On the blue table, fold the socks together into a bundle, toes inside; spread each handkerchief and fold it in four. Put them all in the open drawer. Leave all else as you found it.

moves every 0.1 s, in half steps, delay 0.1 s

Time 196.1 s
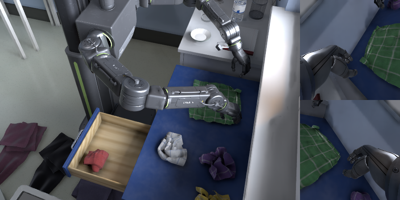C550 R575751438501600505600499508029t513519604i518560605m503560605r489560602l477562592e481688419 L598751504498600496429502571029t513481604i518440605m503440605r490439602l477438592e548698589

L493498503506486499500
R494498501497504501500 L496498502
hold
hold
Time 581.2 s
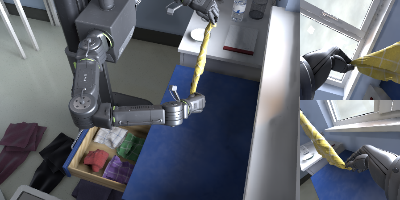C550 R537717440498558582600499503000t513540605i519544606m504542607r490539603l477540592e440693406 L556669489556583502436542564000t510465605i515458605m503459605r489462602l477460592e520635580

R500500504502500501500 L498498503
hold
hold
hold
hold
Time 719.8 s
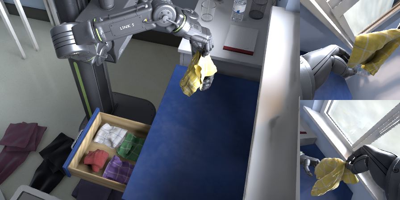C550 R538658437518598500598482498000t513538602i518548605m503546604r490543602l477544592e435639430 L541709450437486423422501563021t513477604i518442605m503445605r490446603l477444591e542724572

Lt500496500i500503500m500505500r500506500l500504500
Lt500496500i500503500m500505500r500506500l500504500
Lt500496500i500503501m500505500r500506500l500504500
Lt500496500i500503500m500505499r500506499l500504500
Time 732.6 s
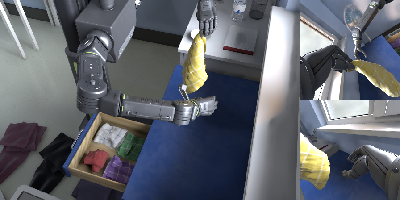C550 R545716434502564576600500497034t512516604i517563605m504563605r489563602l477565591e448676408 L544668471507599486502514599000t512465606i517457606m503460606r490462602l477460591e532648570

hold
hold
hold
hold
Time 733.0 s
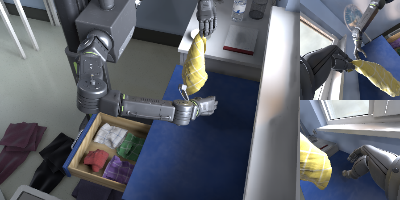C550 R545716434502564576600500497034t512516604i517563605m504563605r489563602l477565591e448676408 L544668471507599486502514599000t512465606i517457606m503460606r490462602l477460591e532648570

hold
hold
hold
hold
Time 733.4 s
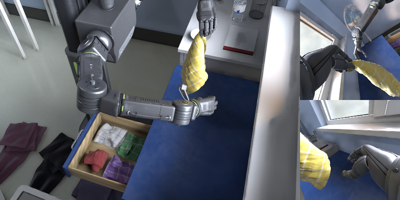C550 R545716434502564576600500497034t512516604i517563605m504563605r489563602l477565591e448676408 L544668471507599486502514599000t512465606i517457606m503460606r490462602l477460591e532648570

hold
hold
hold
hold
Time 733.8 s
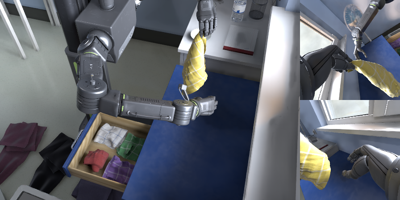C550 R545716434502564576600500497034t512516604i517563605m504563605r489563602l477565591e448676408 L544668471507599486502514599000t512465606i517457606m503460606r490462602l477460591e532648570

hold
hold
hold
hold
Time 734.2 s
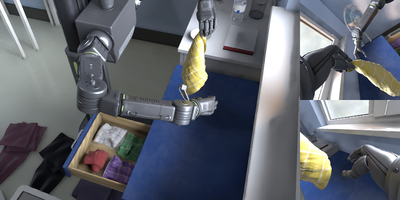C550 R545716434502564576600500497034t512516604i517563605m504563605r489563602l477565591e448676408 L544668471507599486502514599000t512465606i517457606m503460606r490462602l477460591e532648570

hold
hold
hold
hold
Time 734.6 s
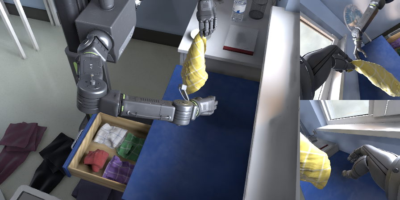C550 R545716434502564576600500497034t512516604i517563605m504563605r489563602l477565591e448676408 L544668471507599486502514599000t512465606i517457606m503460606r490462602l477460591e532648570

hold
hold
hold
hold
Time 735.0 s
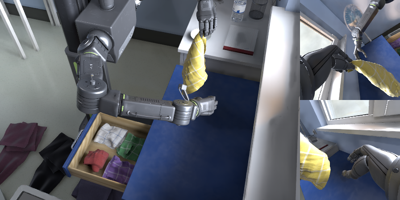C550 R545716434502564576600500497034t512516604i517563605m504563605r489563602l477565591e448676408 L544668471507599486502514599000t512465606i517457606m503460606r490462602l477460591e532648570

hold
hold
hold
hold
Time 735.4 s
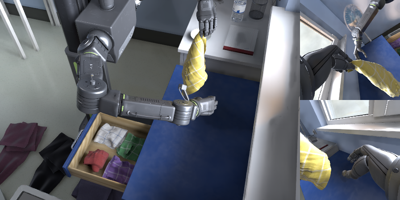C550 R545716434502564576600500497034t512516604i517563605m504563605r489563602l477565591e448676408 L544668471507599486502514599000t512465606i517457606m503460606r490462602l477460591e532648570

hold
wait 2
L500498504495504497500
L500498504493510493500
L500500507488518485500
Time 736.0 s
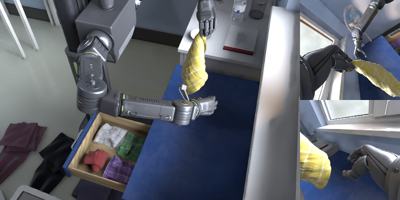C550 R545716434502564576600500497034t512516604i517563605m504563605r489563602l477565591e448676408 L544668471508599485503515599000t512465606i517457606m503460606r490462602l477460591e532648571

L499500509485524482500
L501500510482526480500
L501500510482528480500
L501500510482528480500
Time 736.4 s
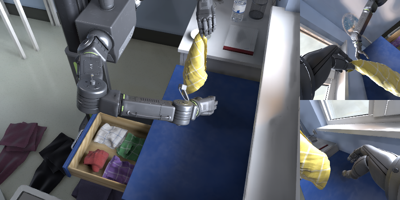C550 R545716434502564576600500497034t512516604i517563605m504563605r489563602l477565591e448676408 L544668471515596476518522596000t512465606i517457606m503460606r490462602l477460591e535651574

L501502510482528480500e520530521
L501502510480528479500e520530521
L501500510480528479500
L501500510480528479500
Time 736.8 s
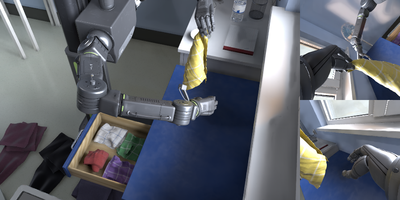C550 R545716434502564576600500497034t512516604i517563605m504563605r489563602l477565591e448676408 L545668472521590463536528589000t512465606i517457606m503460606r490462602l477460591e538656578

L501502510482528480500
L503502511483528478500
L502502508483528478500
L502502508480528479500
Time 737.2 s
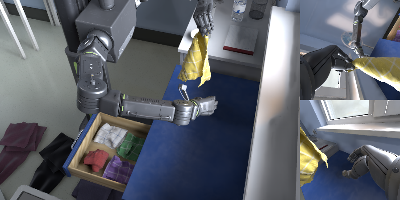C550 R545716434502564576600500497034t512516604i517563605m504563605r489563602l477565591e448676408 L545668473525583450553531579000t512465606i517457606m503460606r490462602l477460591e541662581

L504502509480528479500
L503502511480528479500
L503502511482528480500
L502502508482528480500
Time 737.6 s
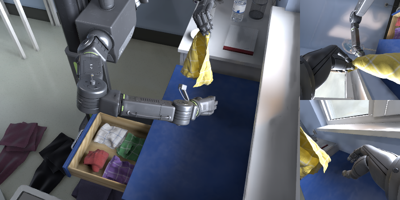C550 R545716434502564576600500497034t512516604i517563605m504563605r489563602l477565591e448676408 L546668473526574438568532566000t512465606i517457606m503460606r490462602l477460591e544670582

L504502509482528480500
L504502509481528477500e510540495
L504502509481528477500e509538494
L504502509480528479500e508538491
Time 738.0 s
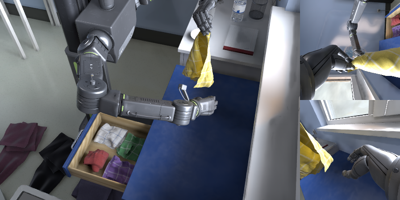C550 R545716434502564576600500497034t512516604i517563605m504563605r489563602l477565591e448676408 L547668474523564427582528551000t512465606i517457606m503460606r490462602l477460591e547677582

L504502509482528480500
L505502508482528480500
L503502507483528478500
L503502507481528477500
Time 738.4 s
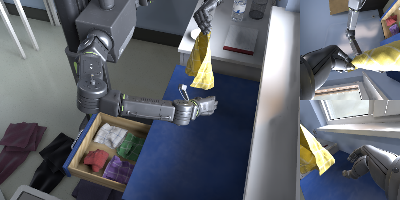C550 R545716434502564576600500497034t512516604i517563605m504563605r489563602l477565591e448676408 L548669475518553417591522534000t511465606i517457606m503460606r490462602l477460591e548683581

L504502509480528479500
L504502509480528479500
L505502508482528480500
L505502508482528480500
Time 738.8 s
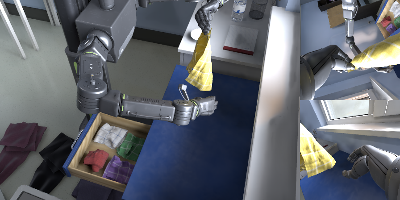C550 R545716434502564576600500497034t512516604i517563605m504563605r489563602l477565591e448676408 L548669475510542410598513517000t511465606i517458606m503460606r490462602l477460591e548689578

L505502508482528480500
L503502507485524482500
L501500506488518485500
L501500503
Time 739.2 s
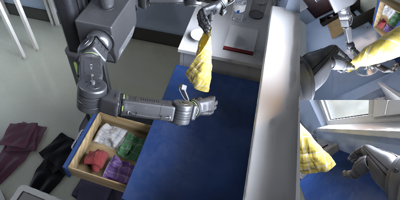C550 R545716434502564576600500497034t512516604i517563605m504563605r489563602l477565591e448676408 L549669476500533405600503501000t511465606i517458606m503460606r490462602l477460591e548692574

hold
hold
hold
hold
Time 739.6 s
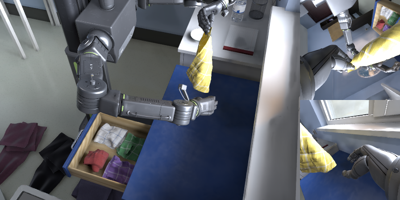C550 R545716434502564576600500497034t512516604i517563605m504563605r489563602l477565591e448676408 L549669476498531405600501498000t511465606i517458605m503460606r490462602l477460591e548692573

hold
hold
hold
hold
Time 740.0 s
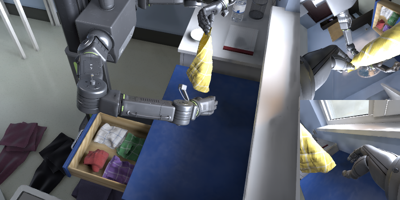C550 R545716434502564576600500497034t512516604i517563605m504563605r489563602l477565591e448676408 L549669476498531405600501498000t511465606i517458605m503460606r490462602l477460591e548692573

hold
hold
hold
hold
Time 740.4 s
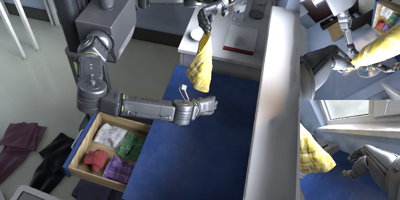C550 R545716434502564576600500497034t512516604i517563605m504563605r489563602l477565591e448676408 L549669476498531405600501498000t511465606i517458606m503460606r490462602l477460591e548692573

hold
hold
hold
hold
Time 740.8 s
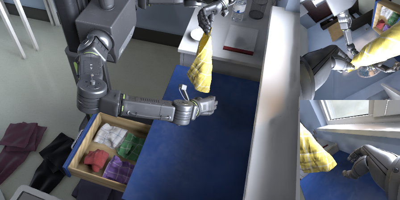C550 R545716434502564576600500497034t512516604i517563605m504563605r489563602l477565591e448676408 L549669476498531405600501498000t511465606i517458605m503460606r490462602l477460591e548692573

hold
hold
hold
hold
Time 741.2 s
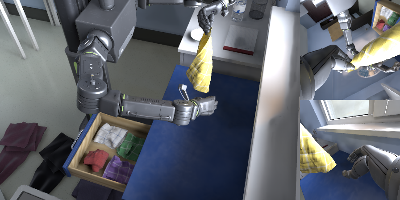C550 R545716434502564576600500497034t512516604i517563605m504563605r489563602l477565591e448676408 L549669476498531405600501498000t511465606i517458605m503460606r490462602l477460591e548692573

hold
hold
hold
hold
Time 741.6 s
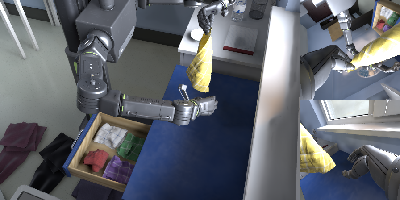C550 R545716434502564576600500497034t512516604i517563605m504563605r489563602l477565591e448676408 L549669476498531405600501498000t511465606i517458605m503460606r490462602l477460591e548692573

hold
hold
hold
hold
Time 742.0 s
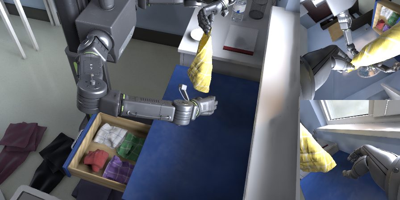C550 R545716434502564576600500497034t512516604i517563605m504563605r489563602l477565591e448676408 L549669476498531405600501498000t511465606i517458605m503460606r490462602l477460591e548692573

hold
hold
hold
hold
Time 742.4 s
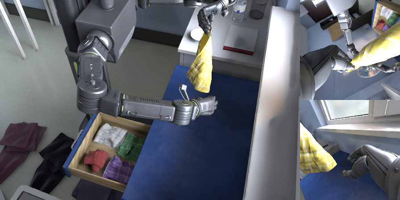C550 R545716434502564576600500497034t512516604i517563605m504563605r489563602l477565591e448676408 L549669476498531405600501498000t511465606i517458606m503460606r490462602l477460591e548692573

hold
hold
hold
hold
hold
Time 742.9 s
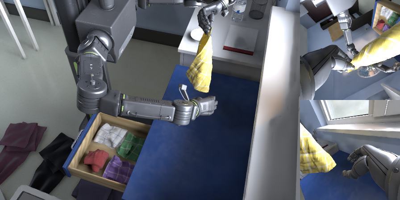C550 R545716434502564576600500497034t512516604i517563605m504563605r489563602l477565591e448676408 L549669476498531405600501498000t511465606i517458605m503460606r490462602l477460591e548692573

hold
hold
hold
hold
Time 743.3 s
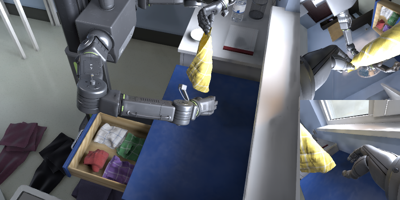C550 R545716434502564576600500497034t512516604i517563605m504563605r489563602l477565591e448676408 L549669476498531405600501498000t511465606i517458605m503460606r490462602l477460591e548692573

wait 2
L501498503498494499500
L503498502498486499500e502494520
L506498501500476500500
L509496501500468500500
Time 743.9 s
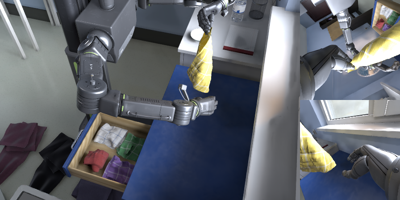C550 R545716434502564576600500497034t512516604i517563605m504563605r489563602l477565591e448676408 L549669476501530405600500501000t511465606i517458606m503460606r490462602l477460591e548692574

L512496500500462500500
L512496500500460500500
L513498498501460498500
L513498498500460500500
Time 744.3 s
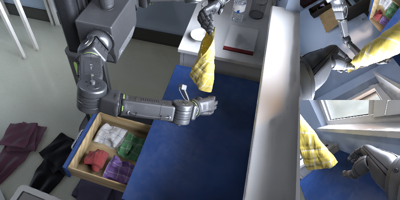C550 R545716434502564576600500497034t512516604i517563605m504563605r489563602l477565591e448677408 L552669475520531407598500521000t511465606i517457606m503460606r490462602l477460591e549691580

L511498497498460499500
L510496499498460499500
L510498499498460499500e492452532
L510496499500460500500e489444529
